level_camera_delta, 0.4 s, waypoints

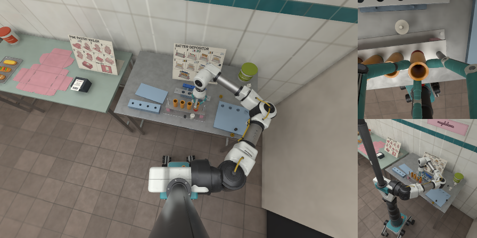R 129 921 476, 2 100 -1, 65 -1 -76, 30, tips 0 -20 199, 20 12 199, -18 11 199. Base. Head 0 69. Camera 1095, 0 93 36, 100 0 0

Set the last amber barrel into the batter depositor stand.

R500511500500500500485t500510498i485491495m513492495 B500500500
